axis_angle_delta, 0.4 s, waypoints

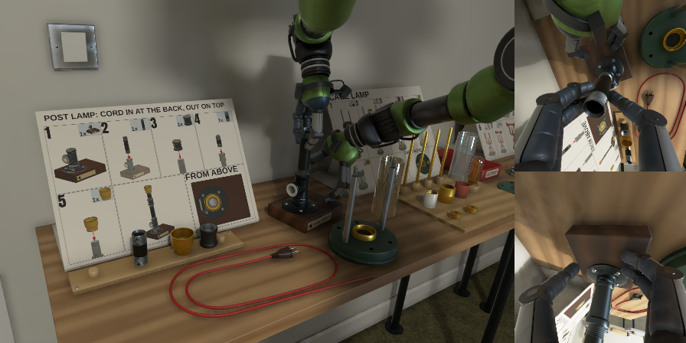R 605 -164 62, 13 42 -90, -93 -26 -25, 60, tips 0 -39 145, 12 38 146, -12 38 147. L 584 -99 198, 18 -5 -98, -95 24 -19, 17, tips 0 18 144, 12 -16 146, -12 -16 145. Base. Camera -103 413 451, 81 -46 -36, -48 -88 5

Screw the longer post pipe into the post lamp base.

right position: -0.3 0.1 -0.8; rotation: 0.51 -0.79 0.35 0.6; gripper: 6.8; thumb: 0.0 0.0 0.0; index: 0.0 1.5 0.1; middle: 0.0 0.0 0.0
left position: 0.2 0.2 0.0; rotation: 0.01 0.00 -1.00 64.5; gripper: 0.2; thumb: 0.0 -1.6 -0.7; index: 0.0 1.4 -0.5; middle: 0.0 1.1 -0.4
base: 0.0 0.0 0.0
